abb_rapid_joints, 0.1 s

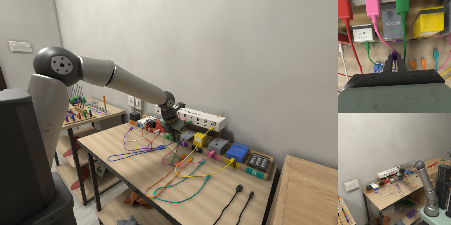R joints 69 20 -29 101 18 42 -17, 16 -569 66, 1 -37 -93, -100 -1 0, 12. Torso joints 248. Base. Camera -393 -30 423, 62 -72 -31, -76 -65 2
MoveAbsJ [69.2,19.5,-29.4,100.5,17.9,41.5,-17.3], vmax, fine, tool0;
g_MoveTo 11.8;
Set_torso [247.6];
Set_base [0.0,0.0,0.0];

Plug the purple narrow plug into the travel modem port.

MoveAbsJ [70.5,22.4,-28.5,99.0,19.7,40.4,-18.2], vmax, fine, tool0;
g_MoveTo 0.0;
